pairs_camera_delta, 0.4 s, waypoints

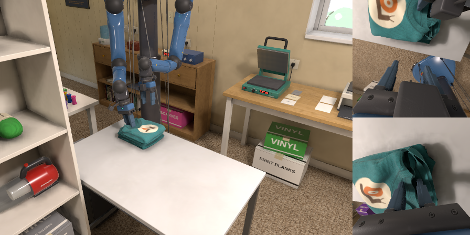R -257 42 1528, 23 93 29, -78 0 63, 28. L -163 -91 1597, 6 95 30, -80 -13 59, 60. Base. Camera 823, 2 -88 -47

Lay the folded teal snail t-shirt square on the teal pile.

R: position x=+2 y=+1 z=-2 rotation rx=+2.3 ry=-1.2 rz=+2.2 grip=-8 | L: position x=-1 y=+1 z=+0 | base forward=+0 left=+0 turn_left=+0.0
